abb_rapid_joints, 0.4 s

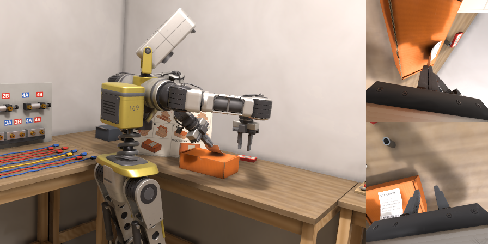R joints 86 47 -90 100 85 -84 36, 470 -206 133, 7 2 -100, 28 -96 0, 35. L joints 98 -7 -113 119 -139 85 55, 352 -101 135, 69 -22 -69, 72 22 66, 0. Torso joints 466. Base. Camera -927 -1347 538, 65 74 -17, 75 -65 7
T_ROB_R: MoveAbsJ [86.2,47.4,-90.2,100.1,84.6,-84.0,36.4], vmax, fine, tool0;
T_ROB_R: g_MoveTo 35.2;
T_ROB_L: MoveAbsJ [97.9,-6.7,-113.3,119.0,-138.9,84.8,54.8], vmax, fine, tool0;
T_ROB_L: g_MoveTo 0.2;
Set_torso [465.8];
Set_base [0.0,0.0,0.0];

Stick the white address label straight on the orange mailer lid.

T_ROB_L: MoveAbsJ [94.5,-11.3,-117.8,117.4,-143.6,88.2,58.8], vmax, fine, tool0;
T_ROB_L: g_MoveTo 23.8;
Set_base [-0.1,0.0,0.0];
